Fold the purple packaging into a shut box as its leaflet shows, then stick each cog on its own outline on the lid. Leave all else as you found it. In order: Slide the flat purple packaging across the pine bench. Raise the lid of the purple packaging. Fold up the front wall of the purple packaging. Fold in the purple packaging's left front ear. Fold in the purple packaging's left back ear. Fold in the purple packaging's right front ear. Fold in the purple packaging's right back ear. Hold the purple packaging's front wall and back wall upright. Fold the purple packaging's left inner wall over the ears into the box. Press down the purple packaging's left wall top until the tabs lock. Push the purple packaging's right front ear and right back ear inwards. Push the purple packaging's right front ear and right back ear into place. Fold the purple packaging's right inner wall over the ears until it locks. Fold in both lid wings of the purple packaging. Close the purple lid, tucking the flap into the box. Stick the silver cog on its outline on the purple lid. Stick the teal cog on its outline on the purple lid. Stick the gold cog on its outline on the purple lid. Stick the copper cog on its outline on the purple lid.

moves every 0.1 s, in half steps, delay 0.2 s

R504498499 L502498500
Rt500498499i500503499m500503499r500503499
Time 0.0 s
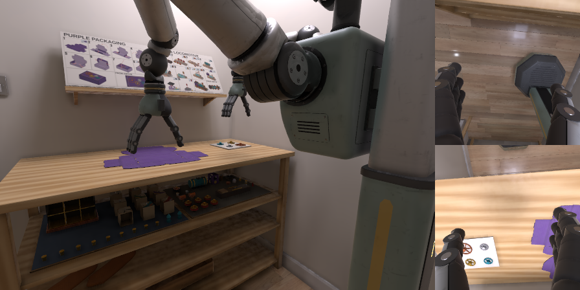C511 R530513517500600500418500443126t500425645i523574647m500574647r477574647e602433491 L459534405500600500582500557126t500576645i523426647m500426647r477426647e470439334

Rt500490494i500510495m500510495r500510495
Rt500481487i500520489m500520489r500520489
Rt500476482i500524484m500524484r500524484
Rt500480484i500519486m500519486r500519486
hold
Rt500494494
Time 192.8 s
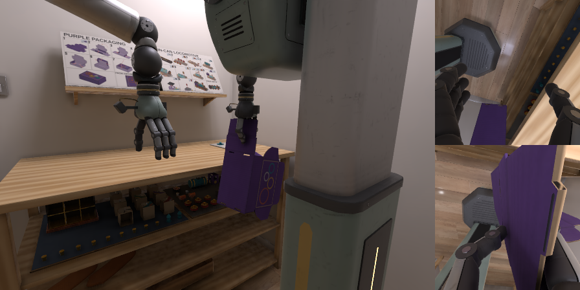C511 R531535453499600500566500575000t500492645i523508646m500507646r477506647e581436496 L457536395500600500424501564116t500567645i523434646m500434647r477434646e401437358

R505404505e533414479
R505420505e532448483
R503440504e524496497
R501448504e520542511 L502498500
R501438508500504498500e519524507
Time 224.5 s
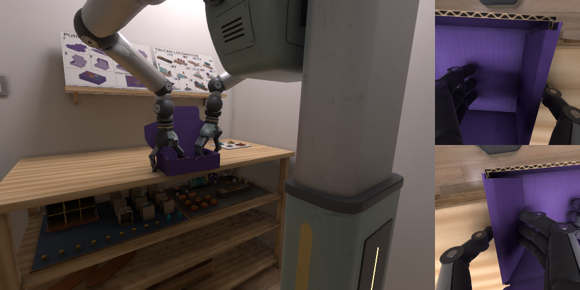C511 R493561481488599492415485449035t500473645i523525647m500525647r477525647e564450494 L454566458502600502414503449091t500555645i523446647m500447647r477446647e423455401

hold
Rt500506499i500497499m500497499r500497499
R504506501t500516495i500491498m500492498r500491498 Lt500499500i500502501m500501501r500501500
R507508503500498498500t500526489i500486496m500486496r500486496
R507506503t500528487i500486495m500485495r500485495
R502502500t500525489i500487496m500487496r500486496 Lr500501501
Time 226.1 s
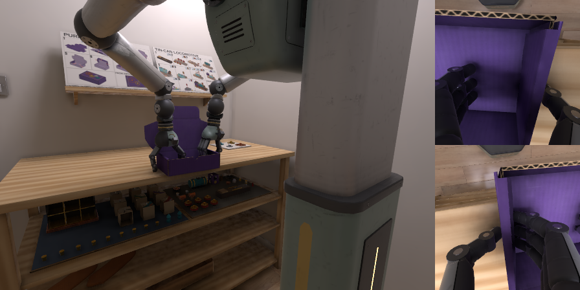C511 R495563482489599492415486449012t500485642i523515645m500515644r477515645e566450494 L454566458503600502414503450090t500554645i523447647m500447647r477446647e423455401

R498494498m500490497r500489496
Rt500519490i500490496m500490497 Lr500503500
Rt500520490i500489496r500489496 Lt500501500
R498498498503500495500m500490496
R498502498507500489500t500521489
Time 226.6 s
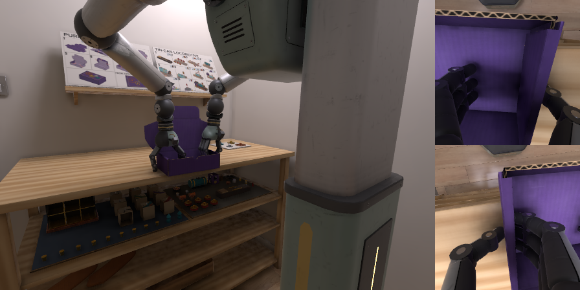C511 R496563483490599494415488449004t500489642i523510644m500510644r477510645e565450494 L454566458503600502414504450089t500554645i523447647m500447647r477447647e423455401

R498504498508500487500
R498508498508500485500 Lm500499500
R500512500510500484500
R500516500510500484500
R500520500510500482500
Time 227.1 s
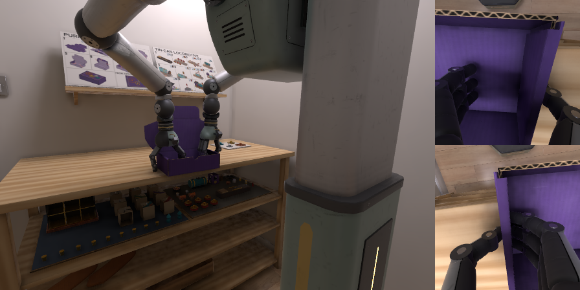C511 R496563482499600499414499448004t500489642i523510644m500510644r477510645e557450492 L454566458503600502414503450089t500555645i523448647m500448647r477447647e423456401

R502522500510500482500t500522488e442510474
R502522502 Li500500501
R504522501 Lm500499501
hold
Lr500503501
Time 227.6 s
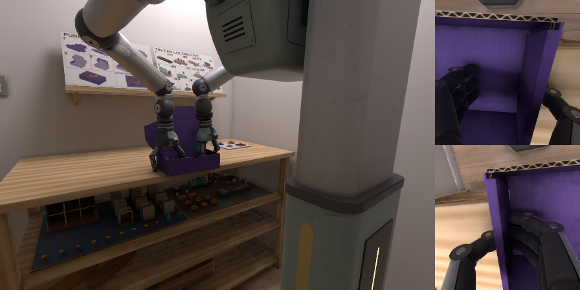C511 R495564482512599507415513449004t500488643i523509644m500509644r477509644e546449488 L454566458503600502414503449090t500555645i523447647m500447646r477447646e423456401

R504522501 Li500501500
hold
Rt500518492i500493498m500493498r500493498 Lt500498500i500502500m500501500
R504520501498500502500t500506497i500497499m500498499r500497499 Lt500495500i500505500m500505500r500506500
R504516501495500507500t500499500i500501500m500501500r500501500 Lt500491500i500508500m500508500r500509500
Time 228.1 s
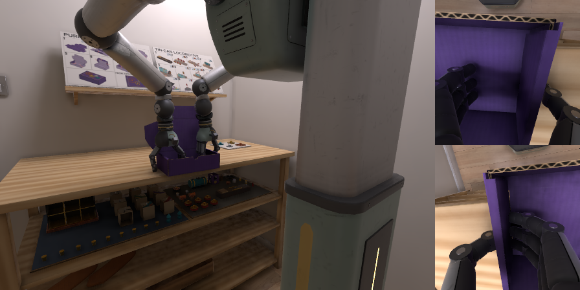C511 R496564482511599507415513449004t500488643i523509644m500509643r477509644e546449488 L454566458503600502414503449090t500555645i523447647m500447647r477447647e423456401

R507512503493500509500 L499516494t500488500i500511500m500512500r500512500
R506502501493500511500i500501500m500501500r500501500 Li500513500m500513500r500513500
R504494499493502511500t500499500i500501500m500501500r500501500 L495514493i500513501m500513501r500513501
R504492499495502509500t500497500i500502500m500502500r500502500 L493512491t500493501i500513501m500513501r500513501
R502494498497500505500t500496500i500504500m500504500r500504500 L490502489i500513501m500513501r500513501
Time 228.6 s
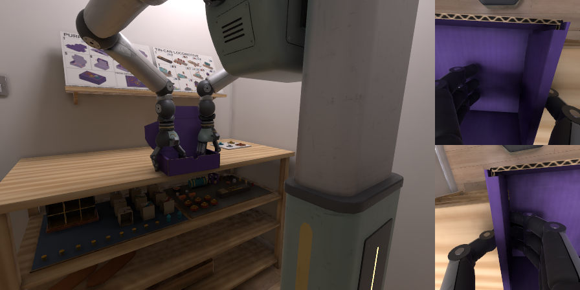C511 R496565483505600503415505448008t500486643i523511644m500511644r477511644e552450490 L455566458502600502414503450078t500548645i523452646m500451646r477451646e423456401

R502490498t500497500 L490486487t500495500i500512500m500512500r500512500
R502464498t500499500i500502500 L490458489497498505500t500494500i500512500m500512500r500512500
R502434498t500498501i500503501m500503501r500503501 L491432493t500491500i500511500m500511500r500511500
R502420500t500497502i500504502m500504502r500504502 L488420490t500489500i500510500m500511500r500511500
R506422501498494500500t500496502i500504502m500504502r500504502e515448504 L482420486500504500500t500488500i500505500m500505500r500505500
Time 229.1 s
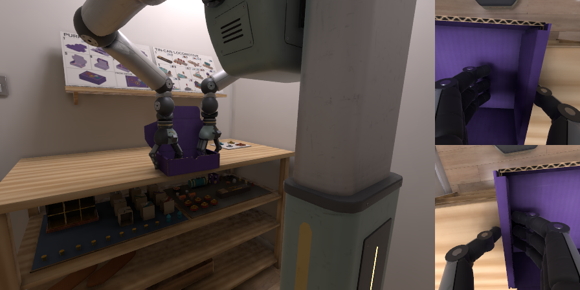C511 R496561483500600500414500448015t500483643i523515644m500515644r477515644e557447492 L453562457501600500414501449054t500540645i523469647m500468647r477468647e422453401

R519432518494474503500t500496501i500503501m500503501r500503501 L463428483499524496500i500501500m500501500r500501500
R531440536493450505500i500502501m500502501 L443438482499548492500t500492498i500505499m500505499r500505499
R537448547493434505500r500502500 L435448485501566492500t500498500i500502500m500502500r500502500e474450459
R535454550495426507500i500501500 L436454489503576493500t500496500r500502500
R529460544501426504500i500501500m500501500 L445458496504574497500t500493498i500503499m500503499r500503499
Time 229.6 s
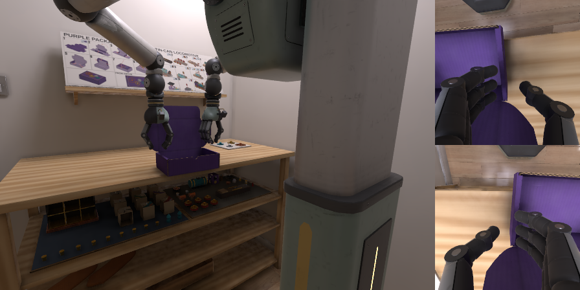C511 R499541487498600497426497432024t500478645i523520646m500520646r477520646e566434494 L444542453503600500406503466031t500526645i523478647m500477647r477477647e415440392

R518466538504430501500e503460493 L458464502504570501500t500499500i500499500m500499500r500500501
R509472535508432499500 L467470507503568506500t500499500i500499500m500499500r500499500
R504476532508434497500e485482494 L469476508501566510500t500501501
R498482527506434499500e490498497 L476482514503566506500
R491486523503436506500 L480486519504566501500
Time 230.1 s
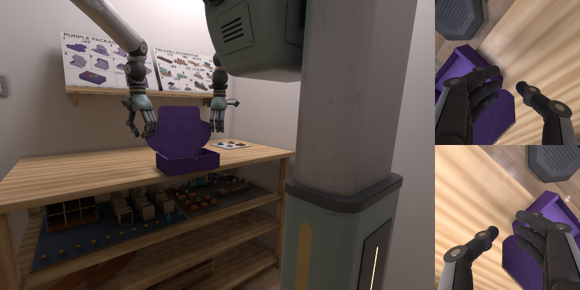C511 R506530499498600497486497401026t500478645i523521647m500521646r477521646e573423493 L430531453504600500406504533025t500522644i523480646m500479646r477479647e413428387

R485492520498438516500 L489492522511562490500
R482494517493444523500 L495494525518556481500e490502485
R489496508494466517500 L500496514514534486500e492502489
R496498501497488507500
L501500496
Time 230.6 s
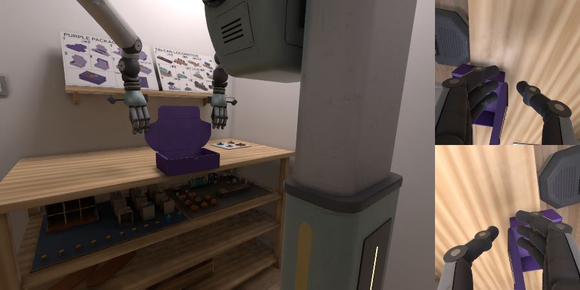C511 R503527506491599495543500410026t500478645i523521647m500521646r477521646e575422493 L426528459509599506440501580026t500523645i523479646m500479646r477479646e414425386

L500500498500500500500
hold
hold
hold
hold
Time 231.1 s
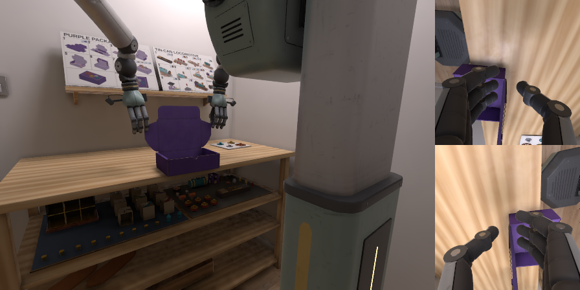C511 R502527506488599493548500412026t500478645i523521647m500521646r477521646e576422494 L425528460512599508444500583026t500523645i523479646m500479646r477479646e413424386

L503498495
R504500497
hold
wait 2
R484498488500498500500t500503500i500497500m500497500r500497500 L515500508500502500500t500496500i500503500m500503500r500503500
R469498480t500505500i500495500m500495500r500496500 L529500518500504500500t500495500i500504500m500504500r500504500
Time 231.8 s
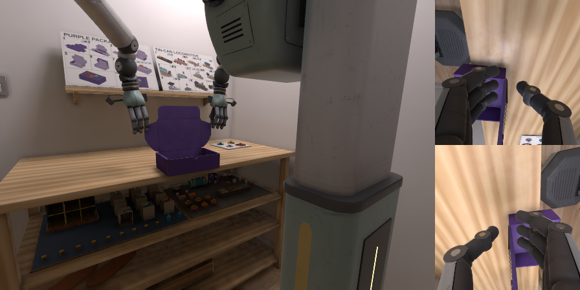C511 R502527506488599493547500412026t500478645i523521647m500521646r477521646e577422494 L426528460512599508444500583026t500523645i523479646m500479646r477479646e413424385

R463498479500498498500i500495500r500496500 L535498521500506500500t500495500i500504500m500504500r500504500
R465498481t500505500i500495500m500495500r500496500 L533498518498506500500t500495500i500504500m500504500r500504500
R480498487498498500500t500505500i500495500m500495500r500496500 L520498509t500495500i500504500m500504500r500504500
R495500493t500505500i500495500m500495500r500496500 Lt500495500i500504500m500504500r500504500
Rt500505500i500495500m500495500r500495500 L502498498t500495500i500504500m500504500r500504500
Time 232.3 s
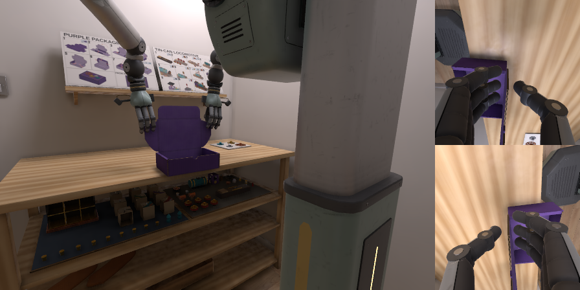C511 R495527502489599493549499413016t500482645i523516647m500516646r477517646e569423493 L432528464512599506447501585017t500518645i523483646m500483646r477483646e416425391

Rt500505500i500495500m500495500r500495500 Lt500495500i500504500m500504500r500504500
Rt500505500i500495500m500495500r500495500 L502500498t500495500i500504500m500504500r500505500
R502500498502502500500t500505500i500495500m500495500r500495500 L502500498502498500500t500495500i500504500m500504500r500505500
R501500494502516500500t500505500i500495500m500495500r500495500 L505500495502482500500t500495500i500504500m500505500r500505500
R501498490502532500500t500499500m500500499r500495500 L509498491500466500500t500498500i500505500m500505500r500505500
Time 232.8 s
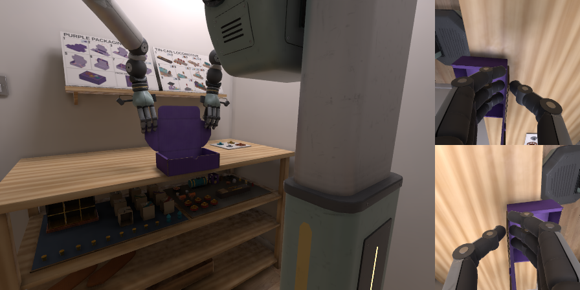C511 R494527501489599492549498413003t500489645i523509647m500509647r477510646e569423493 L433528465512599506448501585004t500511645i523489646m500489646r477489646e417425392

R502498486504544501500t500503498i500499499m500498498r500499499 L512498488500454502500t500500499i500505500m500499500r500500499
R501500482504548501500t500507497i500499499m500496498r500498498e502506502 L515500490500450502500t500496498i500500499m500501499r500502499
R499500482504552501500t500510495i500498498m500495498r500497497 L517500490502446500500t500491496i500500499m500502499r500504498
R497500482505552503500m500496499r500495498 L517500490504446499500t500488495i500501498m500504498r500507497
R497500482503552506500t500509496 L517500492504446499500e493510491
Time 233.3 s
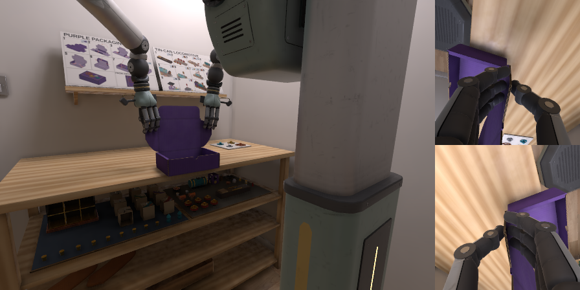C511 R494527499487599498521501402000t500490645i523504646m500507646r477509647e571424494 L435528463508599510423500564001t500510646i523495646m500491647r477489647e414427388

R495500482503552506500r500494498 L517500494506444497500t500490496e495510495
R494500485503552508500 L518500497508444497500i500501500m500504499e493510491
R490500485505554507500 L518502499510446497500
R488502486505558507500 L520502501510442497500
R484504484505560509500 L521504503511438494500
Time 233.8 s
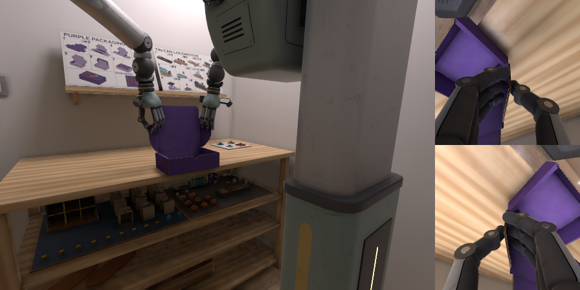C511 R493527495484598509472504404000t500491645i523502645m500507646r477509647e573427494 L438528461503598518402499518000t500508645i523495645m500492646r477490647e411430384

R484506484506558511500e469510496 L521508507515438492500
R484508484506554513500e467508495 L521510507517442492500
R486510486508548515500 L521512505519450493500
R488512488510538517500 L518514501522460497500
R494516489516524516500t500507497m500494498 L516518498527476502500
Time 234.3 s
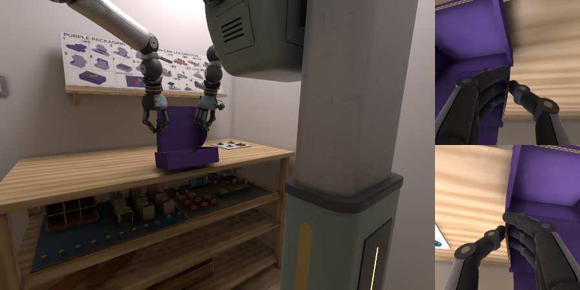C511 R489528492483596522426503432000t500491644i523502645m500508646r477508646e566429494 L443529462495596529407506463000t500508645i523494645m500492646r477490647e410435383

R501522490523512519500 L515524494531490508500
R507532489532504524500 L514534488540500512500t500492497i500504499m500505498r500505499e478546461
R508538489540498527500 L514540486549508515500e474568431
R509534491539492521500 L508536485541514516500e475572421
R505528493534488513500 L500530486529516518500e484566428
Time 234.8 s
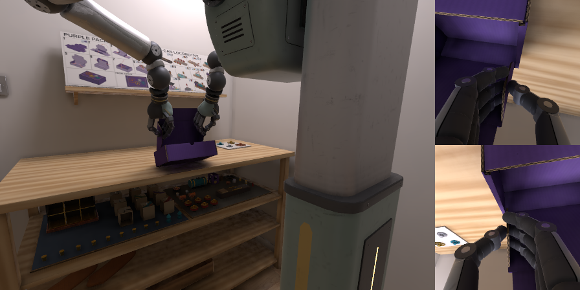C511 R488533490472586543414498449000t500492644i523502645m500508647r477507646e562435493 L447534462485584553415517450000t500508645i523493646m500491647r477491646e407443377

R506522497527486508500 L497524490523516517500e492554441
R506510499515492506500m500493497r500499500 L497514494514510510500e495530464
hold
R504500499500500500500
R502500500
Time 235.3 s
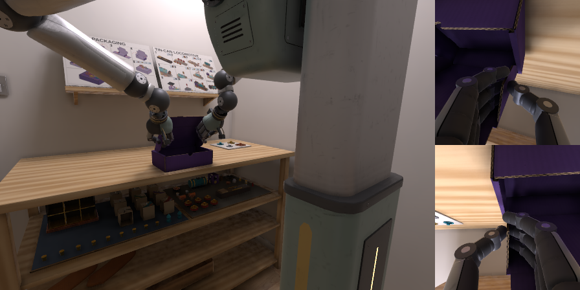C511 R489540489458567561419502442000t500492644i523502645m500508647r477506646e557443492 L446540460482565574408516464000t500507645i523494646m500491647r477491647e403458361

Lt500493497i500505497m500507497
hold
Lt500496498i500503498m500504498r500503498
L502502498t500499500i500500501m500501500r500501500
Lt500501500i500499501m500499500r500499500
L504502497i500499500
L504502497t500501500i500499500m500499500r500499500
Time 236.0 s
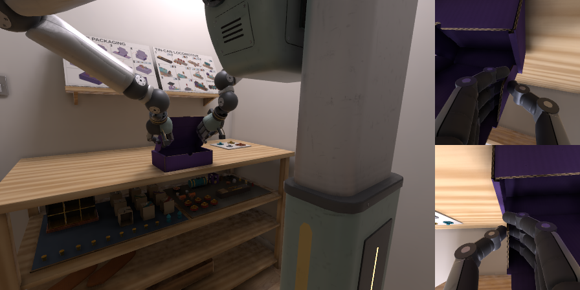C511 R489540489458567561419502441000t500492644i523502645m500508647r477507646e557443492 L446540460483565574408516465000t500508645i523493646m500490647r477490647e402458361

L504502497t500501500i500498500m500499500r500499500
L507498491500500498500t500504500i500496500m500496500r500496500
L519488475499500490500t500509499i500492500m500493499r500494499
L525478460495502482500t500512499i500490500m500491499r500491499
L518476453494508473500t500512500i500488501m500489500r500490500
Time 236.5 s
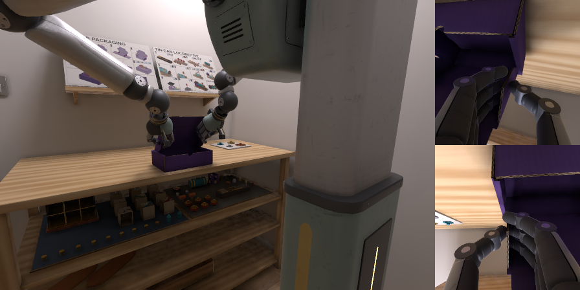C511 R489540489458567561419502441000t500492644i523502645m500508647r477507646e557443492 L448540458484565574408517465006t500511645i523490646m500488647r477487647e402458360

L505476451493514465500t500512500i500488500m500489500r500489500
L491476451493522463500t500512500i500488500m500488500r500489500
Rt500506498m500492497 L488472457491522477500t500512500i500488500m500488500r500489500
L499462468482516513500t500511500i500490500m500490500r500491500e497450505
L513456480474510546500t500507500m500495500e499432591
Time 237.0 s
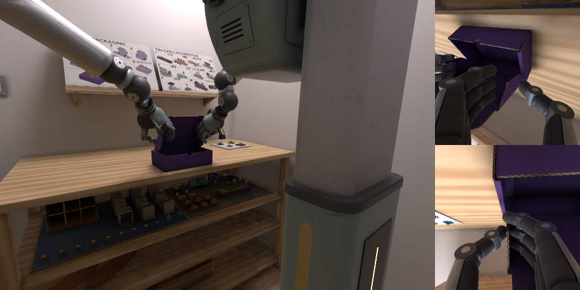C511 R489540489458567561419502441000t500492644i523502645m500508647r477507646e557443492 L450534446511571570412540474038t500528645i523473646m500472646r477473647e400452341

L517458492472508559500e512416654
L512460496472506557500e536412685
L506458497472508557500e561420685
L506452497471516555500e582404664
L507446503473526548500e595386626
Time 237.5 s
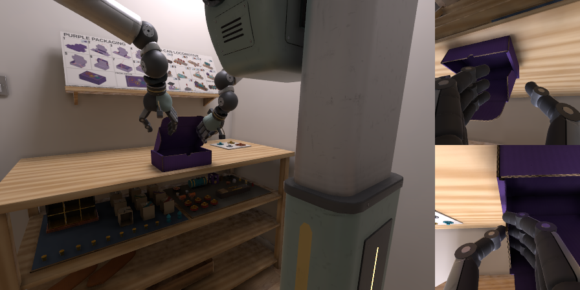C511 R489540489458567561419502441000t500491645i523502645m500508647r477508647e557443492 L452524441486585551402497478053t500536645i523465646m500465646r477466647e403434364

L513446518474540530500e564408552
L521446537471550512500
L531450560469560498500
L537456578469564492500
L540466585475558491500
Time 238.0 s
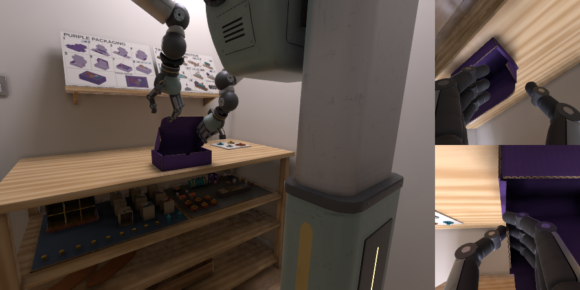C511 R490540489458567561419502441000t500491645i523502645m500508647r477508647e557443492 L456510446476590537407468518053t500536645i523465646m500465646r477466647e419411387

L543478589479552495500e540494551
L543494593482546503500e563496574
L540504599485538508500e581504589
L537514602485532510500e590522594
L532518596488528512500e598530589
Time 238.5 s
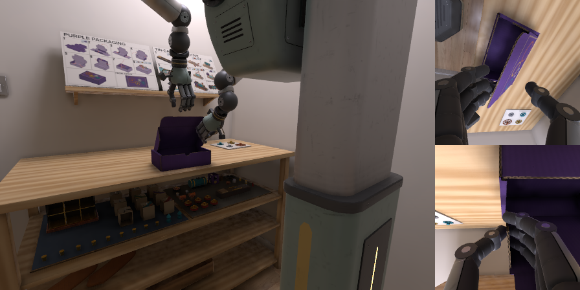C511 R489540489458567561419502441000t500491645i523502645m500508647r477508646e557443492 L467505471494597523428480566053t500536645i523465646m500465646r477466647e427409396

L524522567491518509500
L516524538495510507500
Rm500491496 L511526505
L510528484
L506518483502500500500
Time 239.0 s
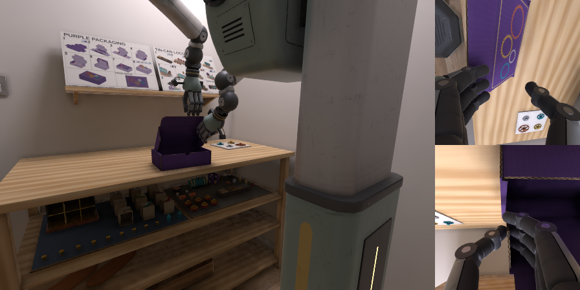C511 R490540490458567561419502441000t500492645i523502645m500508647r477508646e557443492 L474511489490599514443483580053t500536645i523465646m500465646r477466647e449414416

hold
hold
hold
Rt500503499m500496498r500499499
R501498496t500499500m500499500r500499500 Li500498501
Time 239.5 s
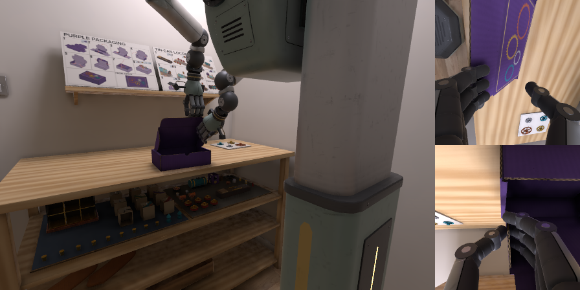C511 R490540489458567561419502441000t500492645i523502645m500508647r477508646e557443492 L475514487490598514443482580053t500536645i523466646m500465646r477466647e449416416

Ri500501500m500501500r500501500
R501500494t500499500
Rt500499500i500502500m500501500r500501500 Li500499500
R501500494498498500500t500499500i500502500m500501500r500502500
R510496484491494507500t500495500i500506501m500505500r500505500e548486513
R516490473484490514500t500490499i500511501m500508499r500508500e590480522
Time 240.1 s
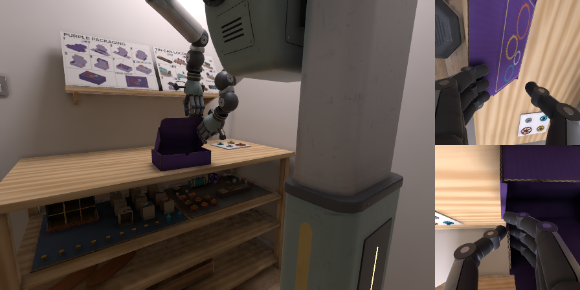C511 R490540489458567561419502441002t500490645i523504645m500509647r477509647e557444492 L475514487490598514443482580053t500536645i523465647m500465646r477466647e449416416

R520484469480486519500t500488500i500514501m500510499r500511500e612476520
R522482471477484519500t500488500i500515501m500511500r500512500e625478511
R523480475473482520500t500488500i500514501m500512500r500512500e638496503 L502498498
R523476479471480522500t500488500i500514501m500512500r500512500e648518493 Li500500499
R535480489464476519500t500488500i500513500m500512500r500512500e668528476
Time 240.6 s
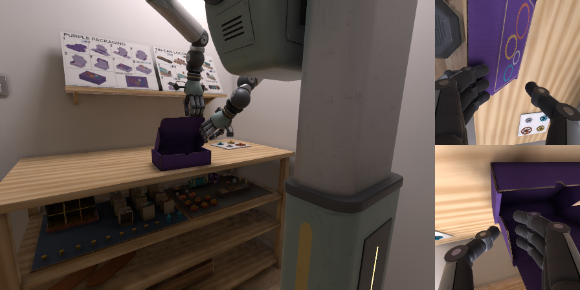C511 R494538483443570543427481434026t500477645i523520646m500521647r477522647e580440496 L475514487490598514443482580053t500536645i523465647m500465646r477466647e449416416

R549478505458474514500t500488500i500512500m500512500r500512500e671522455
R555490518449488509500t500488500i500512500m500512500r500512500e636524450
R553498531440508502500t500487500i500512500m500512500r500512500e587520459 Li500500501
R546508536435526495500t500487500i500512500m500512500r500512500e545506477
R540512539428538490500t500487500i500512500m500511500r500511500e521500489
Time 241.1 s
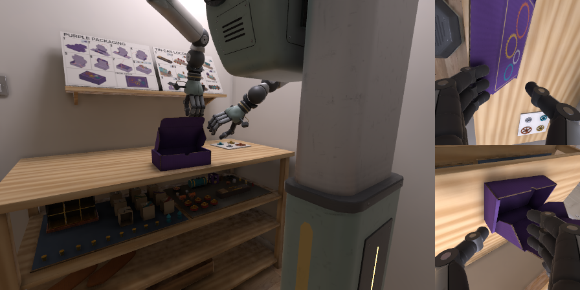C511 R506534483429571506441446440061t500461645i523538647m500539647r477540647e621445488 L475514487490598514443482580053t500536645i523465646m500465646r477466647e449416416

R534514540427540486500t500487500i500512500m500511500r500511500e500496500
R528516540433536483500t500487500i500512500m500511500r500511500 Li500499500
R517516548435534481500t500486500i500511500m500512500r500512500
R508518553436532479500i500508500r500508500
R493518551438532478500
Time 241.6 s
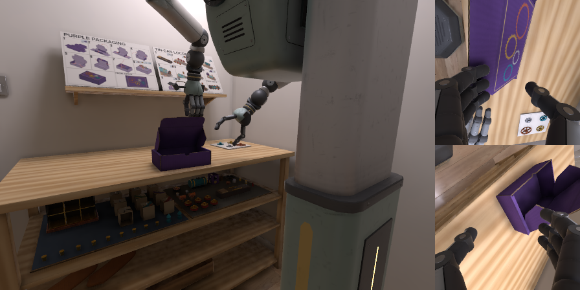C511 R516538494435574481424435505096t500442645i523557647m500556647r477557647e626446485 L475514487490598514443482580053t500536645i523466647m500465646r477466647e449416416

R482516545441532482500t500498500
R467514539436536487500
R456514534430540492500
R446514530428538494500
R441512525429532496500
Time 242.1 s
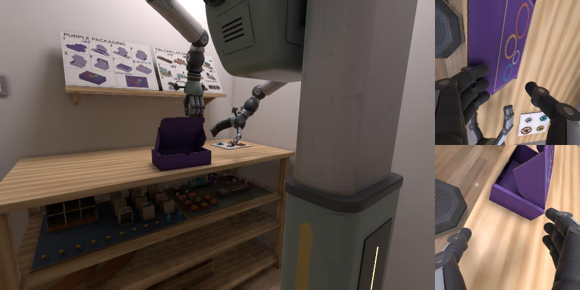C511 R511543507436564457428468561110t500435645i523563647m500563647r477563647e611452492 L475514488490598514443482580053t500536645i523465647m500465646r477466647e449416416

R441512510439524499500
R445512496455514498500 Li500499499
R449512481474502500500
R449512469486494502500
R450514463497490505500 Li500500501
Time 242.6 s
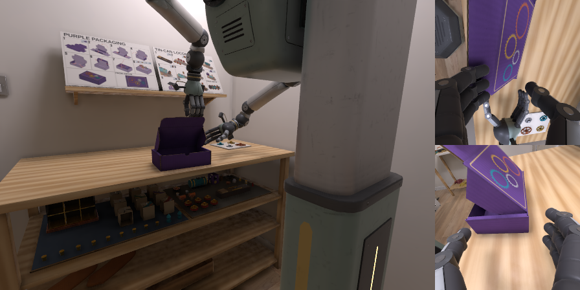C511 R495546511427538443443511581110t500435645i523563647m500563647r477563647e590470492 L475514488490598514443482580053t500536645i523465646m500465646r477466647e449416416

R450514461501488506500 Li500500501
R466508473501492504500e460514491
R488502488e486504498
hold
hold
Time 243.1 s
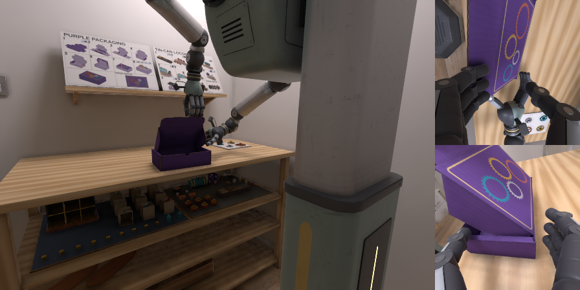C511 R484550503431533436436513576110t500435645i523563647m500563647r477563647e575476490 L475514487490598514443482580053t500536645i523465647m500465646r477466647e449416416

R495504480496512503500 L499500496
R487508467495522507500
R492512475497516507500 L499500496
R500516486498508502500 L501502494500502500500
R499522492500504500500 L503516481502512502500
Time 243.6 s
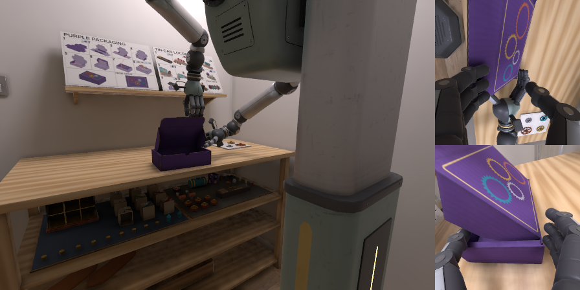C511 R483551499424529442443513581110t500435645i523563647m500563647r477563647e582479489 L475514487490598514443482580053t500536645i523465647m500465646r477466647e449416416

R499522494 L509532464505520503500
R499516494t500501500 L514540460504516501500
L517540463504506501500i500499499
Rt500503500 L514540474
Rt500504500 L510540484r500499500
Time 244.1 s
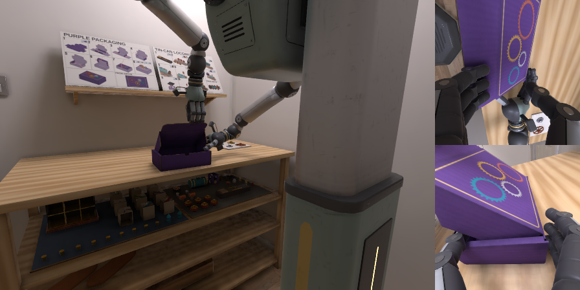C511 R482555498423528443445514582112t500433645i523563647m500563647r477563647e582483487 L478521481490598518452479585053t500536645i523466647m500465646r477466647e445418415

L503544495500500498500r500498500
Rt500504501 L498550502498500498500i500498501m500497501r500496501
Rt500504501 L492548511496500499500i500497501
L488542518493500497500i500499501m500496501r500495501
L485534522493500497500m500499500r500496501
